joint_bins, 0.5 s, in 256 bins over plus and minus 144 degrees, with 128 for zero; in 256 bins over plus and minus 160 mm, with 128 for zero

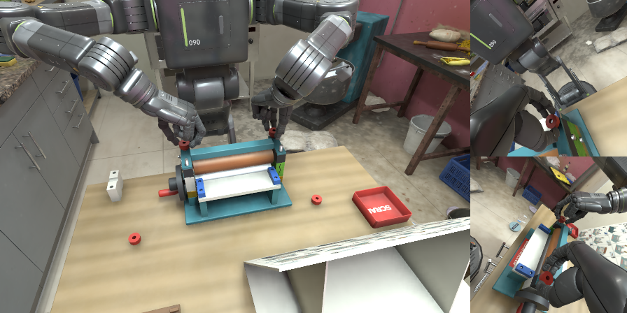R joints 99 46 -101 96 122 -56 -46, 458 -125 1062, 0 1 -100, 7 100 1, 19, tips 21 31 123, 24 65 125, 5 66 124, -10 41 58, -22 42 53. L joints 94 14 -96 57 125 -112 -127, 465 96 1063, -1 -1 -100, 100 9 -1, 24, tips 15 -28 124, 24 -66 125, 6 -67 125, -9 -40 59, -21 -39 54. Torso joints 366. Base. Camera 966 -115 1429, -75 17 -64, 23 97 -1

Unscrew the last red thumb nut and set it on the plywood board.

128 128 128 128 128 128 128 44 129 128 128 128 128 128 128 128 128 128 128 128 128 128 128 128 128 128 128 128 128 128 67 128 129 128 128 127 128 128 128 128 128 128 131 128 129 131 128 128 128 128
